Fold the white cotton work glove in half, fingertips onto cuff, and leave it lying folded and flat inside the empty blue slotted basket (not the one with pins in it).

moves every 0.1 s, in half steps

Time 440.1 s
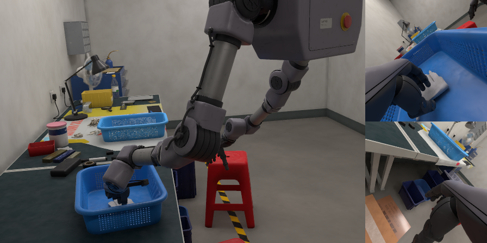C514 R532656662500600500439500579096t515488623i526605624m505606625r484606622l460602603e594554605 L442643546494597524525525406031t515476624i523430625m505430625r489460566l473462559e506565467

L503496492
L504486485497500499500
L505474478495500498500t500502500i500498500m500498500
L503452483490500498500t500505500i500495500m500495500
L497432493488500497500t500508500i501492500m500492500
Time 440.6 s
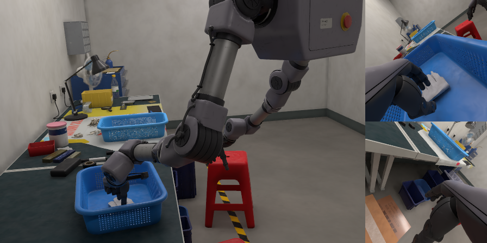C514 R532656662500600500439500579096t515488623i526605624m505606625r484606622l460602603e594554605 L443635542495598519526520405037t515479624i523427625m505427625r489460566l473462559e507563461

L489414505488500497500
L482404509485500496500
L476402514484500494500
L470402516484500494500
L467406520485500496500
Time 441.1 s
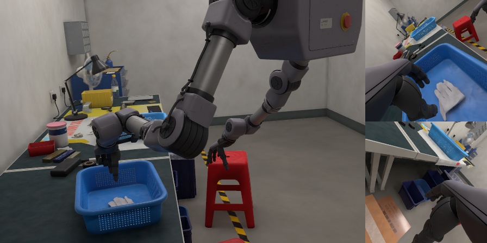C514 R532656662500600500439500579096t515488623i526605624m505606625r484606622l460602603e594554605 L437611544499600505526506404047t515484624i523422625m505422625r489460566l473462559e499559458

L469420519485500496500
L480450514
hold
hold
hold
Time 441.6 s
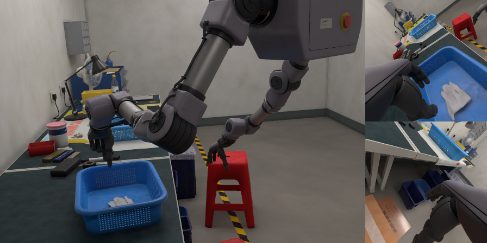C514 R532656662500600500439500579096t515488623i526605624m505606625r484606622l460602603e594554605 L434602546500600500526500404047t515484624i523422625m505422625r489460566l473462559e492557461

hold
L500500500
hold
hold
hold
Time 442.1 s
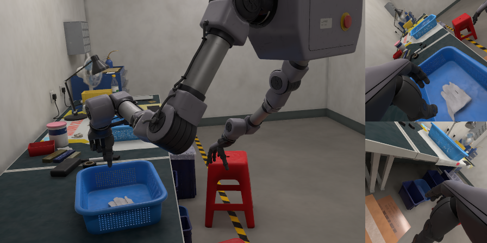C514 R532656662500600500439500579096t515488623i526605624m505606625r484606622l460602603e594554605 L434602546500600500526500403047t515484624i523422625m505422625r489460566l473462559e492557461

hold
hold
hold
hold
hold
